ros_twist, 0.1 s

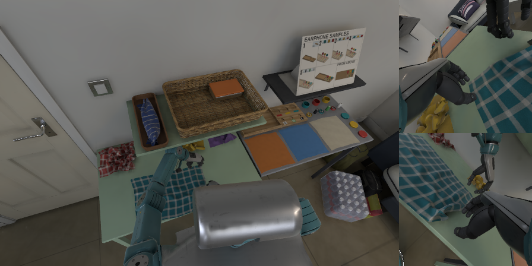R 325 -101 60, 2 1 -100, 99 12 2, 41, tips 15 19 124, 21 75 125, 4 75 126. L 512 -66 49, 0 -3 -100, 4 100 -3, 35, tips 15 -22 125, 21 -72 125, 4 -72 125. Base. Camera 43 136 1095, 53 -24 -81, -33 -94 6

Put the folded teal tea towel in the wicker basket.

right_twist: {linear: {x: -0.003, y: 0.051, z: -0.020}, angular: {x: -0.04, y: 0.01, z: -0.49}}
right_gripper: {position: 0.037}
right_thumb: {thumb_x: 0.000, thumb_y: 0.000, thumb_z: 0.000}
right_index: {index_x: 0.000, index_y: 0.000, index_z: 0.000}
right_middle: {middle_x: 0.000, middle_y: -0.009, middle_z: 0.000}
left_twist: {linear: {x: 0.003, y: -0.018, z: -0.018}, angular: {x: 0.00, y: 0.00, z: -0.05}}
left_gripper: {position: 0.036}
left_thumb: {thumb_x: 0.000, thumb_y: 0.000, thumb_z: 0.000}
left_index: {index_x: 0.000, index_y: 0.000, index_z: 0.000}
left_middle: {middle_x: 0.000, middle_y: 0.000, middle_z: 0.000}
cmd_vel: {linear: {x: 0.000, y: 0.000}, angular: {z: 0.00}}
